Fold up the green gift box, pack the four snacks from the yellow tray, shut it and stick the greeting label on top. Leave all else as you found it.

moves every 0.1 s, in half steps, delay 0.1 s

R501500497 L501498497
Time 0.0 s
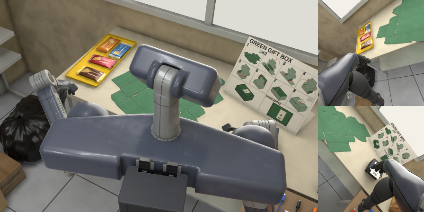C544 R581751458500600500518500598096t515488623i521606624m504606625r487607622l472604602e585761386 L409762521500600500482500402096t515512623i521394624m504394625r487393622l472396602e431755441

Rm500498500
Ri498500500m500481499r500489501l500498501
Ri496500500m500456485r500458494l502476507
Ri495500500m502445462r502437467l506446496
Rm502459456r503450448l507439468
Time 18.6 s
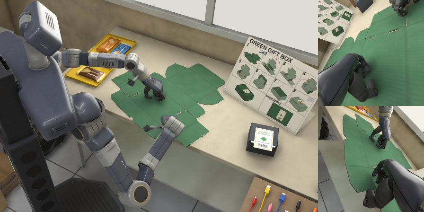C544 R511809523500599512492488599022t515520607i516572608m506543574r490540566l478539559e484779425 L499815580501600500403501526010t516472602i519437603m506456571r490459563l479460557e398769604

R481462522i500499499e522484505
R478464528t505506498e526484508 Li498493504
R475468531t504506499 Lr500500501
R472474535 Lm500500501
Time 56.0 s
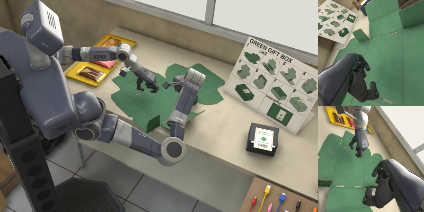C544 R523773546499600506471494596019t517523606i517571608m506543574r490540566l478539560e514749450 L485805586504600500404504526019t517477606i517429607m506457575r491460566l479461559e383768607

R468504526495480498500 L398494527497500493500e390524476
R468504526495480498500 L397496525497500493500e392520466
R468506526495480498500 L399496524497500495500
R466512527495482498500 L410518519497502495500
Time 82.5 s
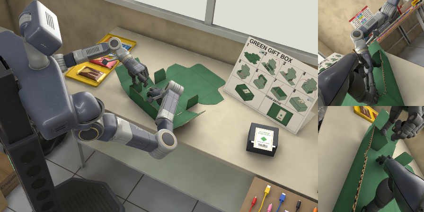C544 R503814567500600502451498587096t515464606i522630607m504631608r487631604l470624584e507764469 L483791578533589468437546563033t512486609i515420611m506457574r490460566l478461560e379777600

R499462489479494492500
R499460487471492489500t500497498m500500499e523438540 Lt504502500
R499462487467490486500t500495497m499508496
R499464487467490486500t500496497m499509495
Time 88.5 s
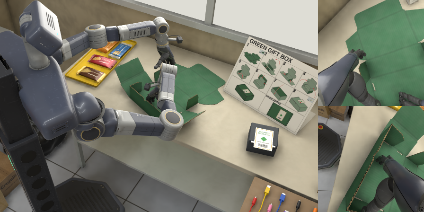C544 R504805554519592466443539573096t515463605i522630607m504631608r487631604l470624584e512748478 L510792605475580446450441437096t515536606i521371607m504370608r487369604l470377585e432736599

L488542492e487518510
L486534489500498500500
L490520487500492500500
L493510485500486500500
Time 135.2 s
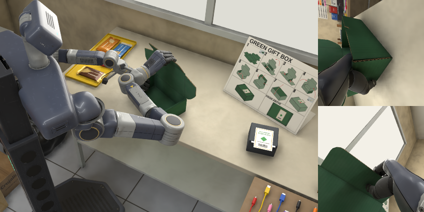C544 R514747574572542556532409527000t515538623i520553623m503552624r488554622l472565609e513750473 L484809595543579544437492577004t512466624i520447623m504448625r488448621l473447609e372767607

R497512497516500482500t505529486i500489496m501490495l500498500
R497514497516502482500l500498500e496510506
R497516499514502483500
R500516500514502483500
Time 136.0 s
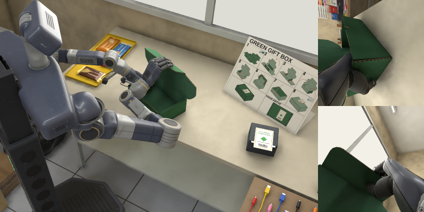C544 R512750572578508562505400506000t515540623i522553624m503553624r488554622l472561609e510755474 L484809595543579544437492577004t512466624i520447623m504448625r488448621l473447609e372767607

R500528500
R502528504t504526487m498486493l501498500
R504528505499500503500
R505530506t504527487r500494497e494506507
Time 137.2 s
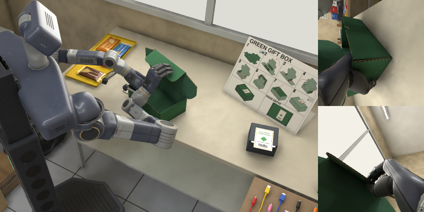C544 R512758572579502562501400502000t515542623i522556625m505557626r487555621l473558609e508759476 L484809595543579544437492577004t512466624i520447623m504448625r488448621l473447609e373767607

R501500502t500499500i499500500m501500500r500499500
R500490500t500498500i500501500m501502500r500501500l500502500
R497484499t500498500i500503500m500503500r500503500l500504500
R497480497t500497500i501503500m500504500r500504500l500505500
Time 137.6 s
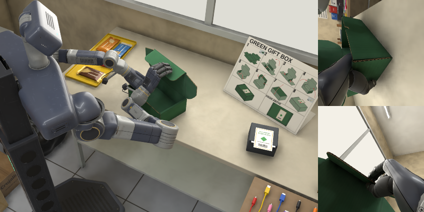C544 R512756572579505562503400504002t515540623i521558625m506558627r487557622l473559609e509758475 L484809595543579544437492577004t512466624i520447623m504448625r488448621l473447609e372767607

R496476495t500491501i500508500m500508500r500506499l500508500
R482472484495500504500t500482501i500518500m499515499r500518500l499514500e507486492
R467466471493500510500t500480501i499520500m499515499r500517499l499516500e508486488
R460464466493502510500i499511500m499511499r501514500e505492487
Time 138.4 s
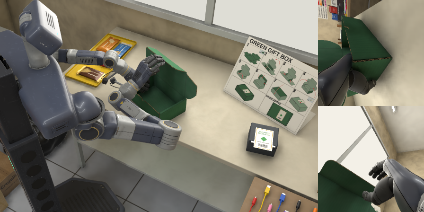C544 R501744562576523561517403515046t515517624i521578625m504578625r488579621l472580609e512754469 L484809595543579543437492577004t512466624i520447623m504448625r488448621l473447609e372767607

R492488468477496526500 L500516500505500496500
R493490470477496526500e506488480
R494490472477496526500
R494492472477494526500
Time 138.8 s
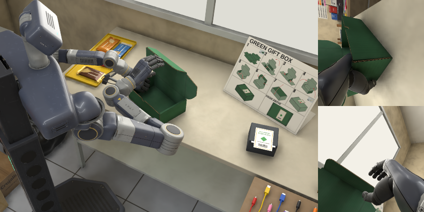C544 R499743555567547557535412532046t515516624i521578625m504578625r487578621l472580609e513752464 L484809595543579544437492577004t512466624i520447623m504448625r488448621l473447609e372767607

R494494472477494526500
R500500471476492524500
R509510472475488522500e503488448
R518522472476482520500e497488418
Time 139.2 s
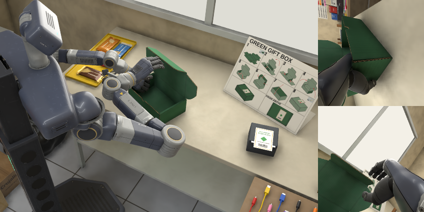C544 R498743549554568550547427550046t515516624i521578625m504578625r487578621l472580609e514751457 L485809595543579544437492577004t512466624i520447623m504448625r488448621l473447609e372767607

R525530473476478515500
R527534472478476514500
R528534474478474514500
R530536475478474514500
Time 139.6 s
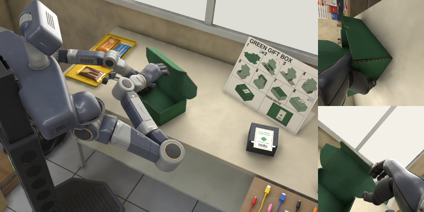C544 R503750542537582543545443569046t515516624i521578625m504578625r487578621l472580609e510748435 L485809595543579544437492577004t512466624i520447623m504448625r488448621l473447609e372767607

R530536475478476514500
R530536475478476514500e480456437
R529536476478474514500e483452444
R528536474478474514500e486456460
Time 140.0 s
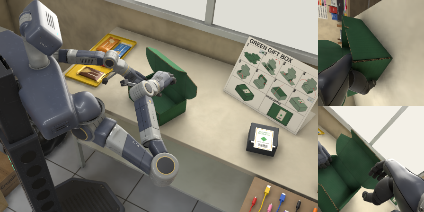C544 R509758537521592534535461585046t515516624i521578625m504578625r487578621l472580609e506740421 L485809595543579544437492577004t512466624i520447623m504448625r488448621l473447609e372767607

R527534477480478514500e493466479
R516520486489486509500e497480493
hold
R498500501
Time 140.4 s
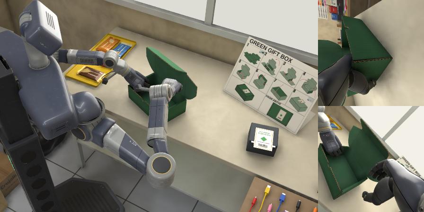C544 R514764532509596525526473593046t515516624i521578625m504578625r487578621l472580609e505735418 L485809595543579544437492577004t512466624i520447623m504448625r488448621l473447609e372767607

hold
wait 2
R497500499
hold
hold
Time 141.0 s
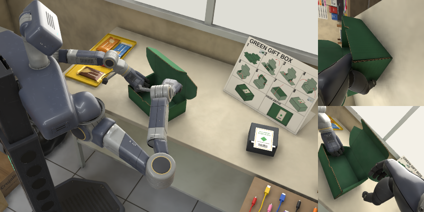C544 R513764532509596526526473593046t515516624i521578625m504578625r487578621l472580609e504735418 L485809595543579544437492577004t512466624i520447623m504448625r488448621l473447609e372767607

hold
L498510501502502495500t503482494i500506498m501505498r500501500
L496504502498502492500t500501500i500501500m500501500r500501500
L497498503498502490500t500501500i500499500m500499500r500499500l500498500
L497492503498502492500t500502500i500497500m500497500r500497500l500497500
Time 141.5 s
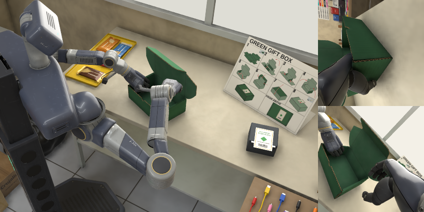C544 R514764532509596526526473593046t515516624i521578625m504578625r487578621l472580609e504735418 L485809595545579541438495578007t512469624i521447624m504447626r488448621l473447609e371767607

L496488502498502492500t500502500i500496500m500496500r500495500l500495500
L497484499495502494500t500506500i500491501m500488500r500491500l500491500
L503482497492502502500t501514500i500482501m500485499r500481500l500484501
L506478495491500509500t502520500i500475501m500476499r500477501l499474501
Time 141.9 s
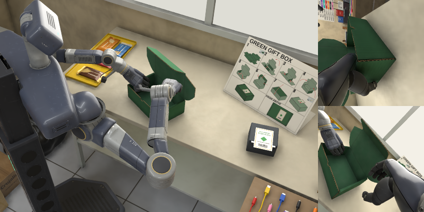C544 R513764533509596526526473593046t515516624i521578625m504578625r487578621l472580609e504735418 L485806595547580538439499579024t513475624i521436624m504436625r488437621l473436609e370766607

R497502493 L508456494489500514500t502524500i500471501m500474500r500474501l499472499e534460526
R495504485499498498500 L506432495486500517500t501522500i500476501m500478501r500481501l499478497e539446533
R496504482497498499500 L503418497484498518500t501514500i500486500m500484500r500483499l501488497e541440532
R496506482498498501500 L498420496483492516500l501493497
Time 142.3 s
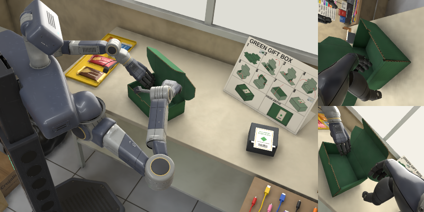C544 R513765530510596525525474593046t515516624i521578625m504578625r487578621l472580609e503735416 L486793594537588529438500579081t515502624i521405626m504407626r488409622l472406607e378756613

R496506482 L489444496485480511500
R496506482498498501500 L479474498487470506500r500498500
R494504483 L475488498489466501500l499497499
R494504483498498501500 L473494499490464498500
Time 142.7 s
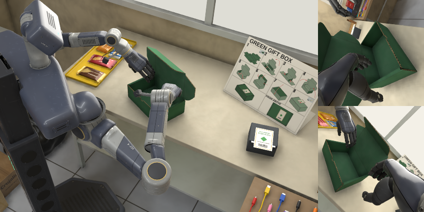C544 R513766526509597524524475594046t515516624i521578625m504578625r487578621l472580609e500736412 L482785593527593526424504565085t515504624i521404626m504404625r488403622l473404607e376752615

R494504483 L472496497490464498500
R496506482498498501500 L473496499491464500500e476506496
R496506482 L473496499491464500500e478506495
R496506482500498500500 L473496499491464500500e481510493
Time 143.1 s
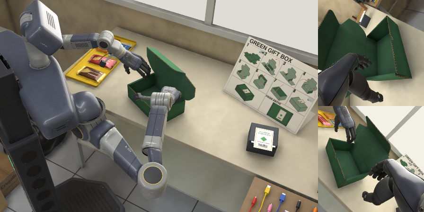C544 R512767523508597523522476594046t515516624i521578625m504578625r487578621l472580609e497737409 L476784593520594526409508541085t515504624i521404626m504404625r488403622l472402606e370754613

R496504482498498501500 L473496499491464500500
R497504484497496499500 L473496499491464500500
R497504484 L473496499490464498500
R494506483498498501500 L473496499491464500500
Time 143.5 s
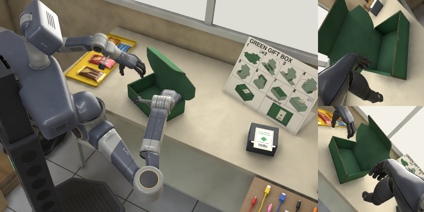C544 R512768519508597522520477595046t515516624i521578625m504578625r487578621l472580609e494738406 L470784593514596524402511515085t515504624i521404626m504404625r488403622l472402606e367758611

R496506482 L473494499489464501500
R496506482498498501500 L473494499491464500500
R496504482 L473496499491464500500
R496504482500498500500 L473496499491466500500e502510495
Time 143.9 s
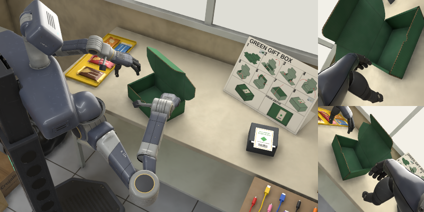C544 R511770515507597521519478596046t515516624i521578625m504578625r487578621l472580609e491740404 L464783593509598520402512486085t515504624i521404626m504404625r488403622l472402606e366762608

R494504483498498501500 L473496499491466500500e505508496
R495504485498498501500 L473496499491464500500e509510496
R497504484 L473496499491464500500
R496506482498498501500e486498489 L473496499491464500500
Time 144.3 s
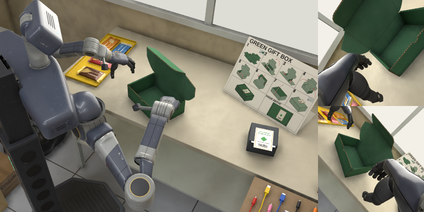C544 R511771512506598521518478596046t515516624i521578625m504578625r487578621l472580609e487741401 L459782592505599515409511460085t515504624i521404626m504404625r488403622l472402606e367765607

R496506482 L473496499491464500500
R496504482497498499500 L472496502489464501500
R494504483 L472494502489466501500
R494504483498498501500 L473496499491466500500
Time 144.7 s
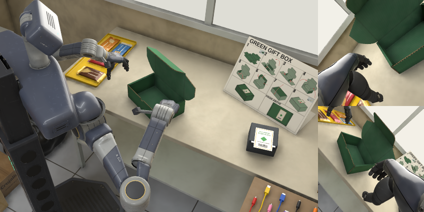C544 R510772508506598519517480597046t515516624i521578625m504578625r487578621l472580609e484741399 L453781592502600508423507436085t515504624i521404626m504404625r488403622l472402606e370768606

R494506483 L473496499491464500500e520504500
R497506484500498500500 L471496500491464500500e518500501
R496504482500496500500 L472496502492464502500e515484513
R497504484498498501500 L474496501492468502500e509472520
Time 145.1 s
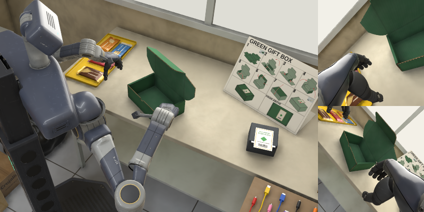C544 R509774504505598519515480597046t515516624i521578625m504578625r487578621l472580609e480742397 L447781592502600501444502417085t515504624i521404626m504404625r488403622l472402606e373767607

R498502490 L482496499496480500500e505478515
L493498499e503490505
hold
hold
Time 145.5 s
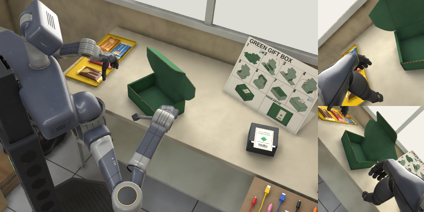C544 R509774503505598518515481597046t515516624i521578625m504578625r487578621l472580609e479742396 L445780592502600500451501413085t515504624i521404626m504404625r488403622l472402606e374764608

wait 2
L497498499
R497498497 L495498498
hold
R499498498
hold
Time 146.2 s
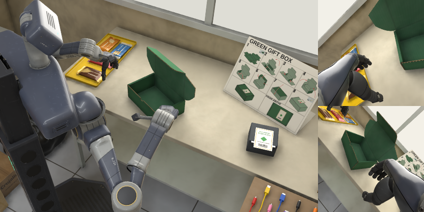C544 R509774503505598518515481597046t515516624i521578625m504578625r487578621l472580609e479742396 L445780592502600500451500413085t515504624i521404626m504404625r488403622l472402606e374765608

hold
B500502500
B499511500
B497525500
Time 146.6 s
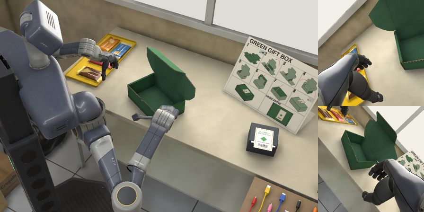C544 R509774503505598518515481597046t515516624i521578625m504578625r487578621l472580609e478742397 L445780592502600500451501413085t515504624i521404626m504404625r488403622l472402606e372765610

B496540501
B495550501
B495556501
B494558501
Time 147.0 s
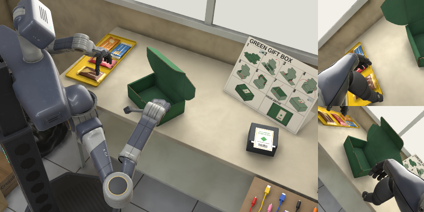C544 R496774517505598518515481597046t515516624i521578625m504578625r487578621l472580609e465742413 L432780606502600499452500413085t515504624i521404626m504404625r488403622l472402606e358765625

B495555501
B496547500
B497536500
B497523500
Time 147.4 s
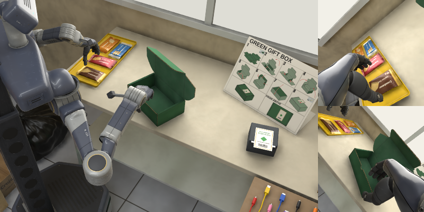C544 R481774535505598518515482597046t515516624i521578625m504578625r487578621l472580609e451742429 L416780624502600499452500413085t515504624i521404626m504404625r488403622l472402606e344765641

hold
L503496492
hold
hold
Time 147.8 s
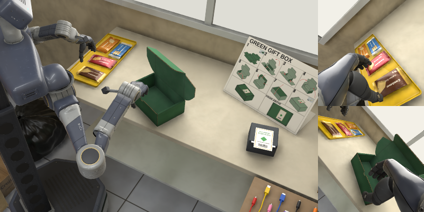C544 R479774536505598518515481597046t515516624i521578625m504578625r487578621l472580609e449742430 L414780625502600500452501412085t515504624i521404626m504404625r488403622l472402606e343764642

hold
hold
hold
hold
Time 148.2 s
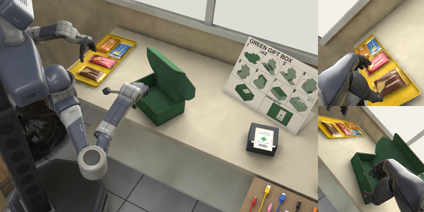C544 R479774537505598518515481597046t515516624i521578625m504578625r487578621l472580609e449742430 L414780626502600499452500412085t515504624i521404626m504404625r488403622l472402606e343765642

R504500494 L499504498t500499500m500501500r500501500l500501500
R521498468500504500500 L501534497t500495501i500502500r500503500l500502501e481492502
R540494442503510501500 L502566499501498502500t500483501i500508501m500505500e471494500
R547494430503512501500 L500580500501496502500t500495500i500502500m500502500e471510489
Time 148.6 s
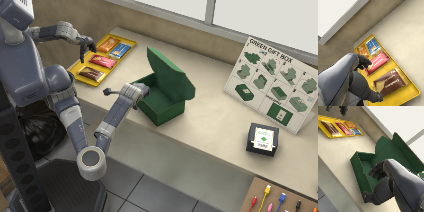C544 R482774532505598518517481597046t515516624i521578625m504578625r487578621l472580609e444744428 L414785626501600500452500412081t515501625i521405626m504404625r488404622l472403606e339764642

R551496428501512502500 L501580497501496502500t500484500i500508501m500506500e475522483
R551496428501510502500 L499576498t500508499i500497499m500499500e476520482
R551496428501510502500 L500570500e477514484
R550496431500512500500 L498556501
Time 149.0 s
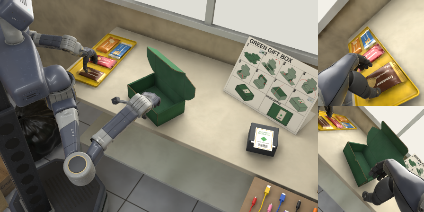C544 R494773517505598520525480595046t515516624i521578625m504578625r487578621l472580609e437746425 L415803625500600500454500411069t515493625i521409626m504408625r488405622l472404607e334768638

R545496435500512500500 L497538499
R527496459 L497520499
hold
R500498500500500500500
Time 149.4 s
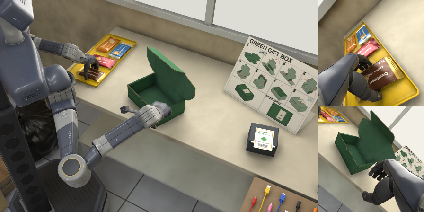C544 R502772506507598520531479593046t515516624i521578625m504578625r487578621l472580609e435747425 L415809625500600501454501411079t515500624i521406625m504406625r488405622l472404607e332769637

hold
Lt500496500i500505500m500505501r500504500l500503501
Lt500495500i500506500r500505500l500504502
Lt500495500i500506500m500505500r500505500
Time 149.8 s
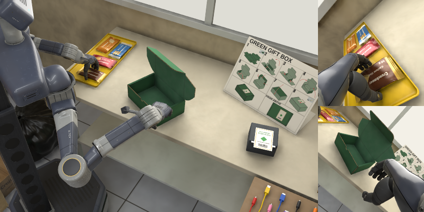C544 R502772506506598520531479593046t515516624i521578625m504578625r487578621l472580609e435747425 L415809626500600501454501411076t515499624i521409625m504407625r488408622l472406607e332769637

Lt500495500i500506500m500505500r500505500l500507501
Lt500495500i500506500m500505500r500505500l501508501
Lt500499500i500501500m500505500r500505500l500507500
Lr500499500l500506500
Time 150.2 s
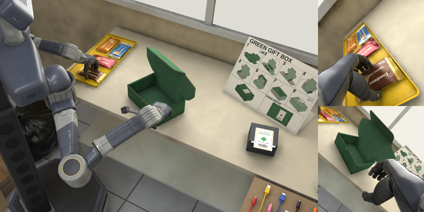C544 R502772506506598520531479593046t515516624i521578625m504578625r487578621l472580609e435747425 L415809626500600501454501411070t515497624i521413625m504411625r488413622l473416609e332769637

Lm500505500r500499500l500506500
Lm500505500l500506500
Lt500497500i500502500m500500501l500497500
Lt500491500i500505500m500501500r500501500
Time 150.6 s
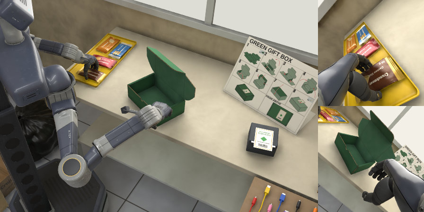C544 R502772506506598520531479593046t515516624i521578625m504578625r487578621l472580609e435747425 L415809626500600501454501411070t515498624i521413625m504413625r488412622l472421609e332769637

Lt500486500i500508500m500503500
Lt500483500i500509500m500504500r500502500
L498492501m500505500
L499480503t501483500i500510500m500506500l500501500
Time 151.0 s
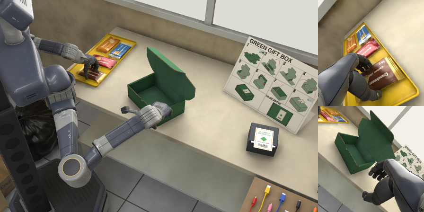C544 R502772506506598520531479593046t515516624i521578625m504578625r487578621l472580609e435747425 L415809625500600500454500411067t515495624i521413625m504413625r488412622l472417609e332769637

L499456503
L498440501
L499456498
R497500499
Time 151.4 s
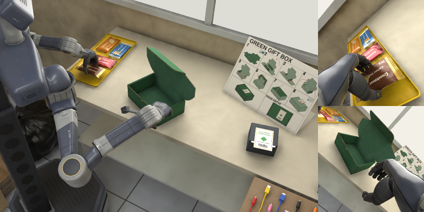C544 R502772506506598520531479593046t515516624i521578625m504578625r487578621l472580609e435746425 L415800626500600500454500411067t516496624i521414625m504413625r488413622l472418609e335768639

L497498499
hold
L498492501e505492506
L502456499e523484516
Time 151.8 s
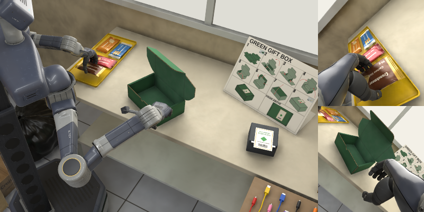C544 R502772506506598520531479593046t515516624i521578625m504578625r487578621l472580609e435747425 L415799626500600500454500411067t516496624i521414625m504413625r488413622l472418609e336767639

L510418498500502500500e550476523
L531412490500506500500e576454536
L550424479500510500500e589420545
L553446452500512500500e598408536
